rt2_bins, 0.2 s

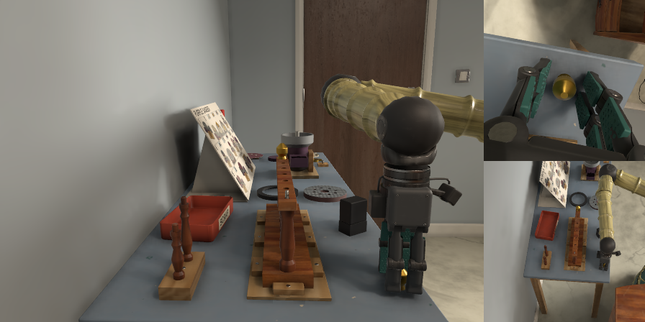R 555 87 27, 0 0 -100, 13 99 0, 46. Camera 759 612 321, 7 -98 -21, -100 -7 -3

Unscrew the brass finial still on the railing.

0 128 129 137 128 128 110 151
